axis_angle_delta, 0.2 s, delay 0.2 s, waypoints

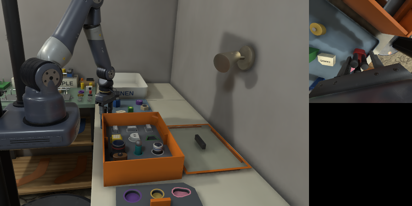R 293 208 46, 0 -1 -100, -63 -78 1, 54. Base. Camera 269 -869 533, 23 90 -36, 97 -22 7

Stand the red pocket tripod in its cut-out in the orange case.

position: 0.0 0.0 -0.1; rotation: 0.65 -0.05 0.76 0.5; gripper: 2.5
base: 0.0 0.1 -0.1
